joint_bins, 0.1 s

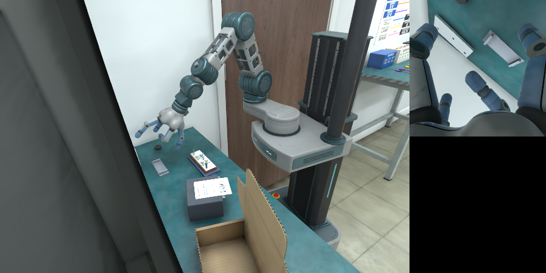R joints 76 -97 16 119 19 11 -78, 577 -90 914, 60 -10 -79, 3 99 -11, 59, tips 0 -89 158, 90 0 157, 0 -11 130, -89 0 157. Torso joints 542. Base. Camera 605 732 1405, -22 -82 -52, -94 31 -9

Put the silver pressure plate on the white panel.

124 143 135 113 118 141 152 84 128 128 128 128 128 128 128 127 126 128 128 128 128 128 128 128
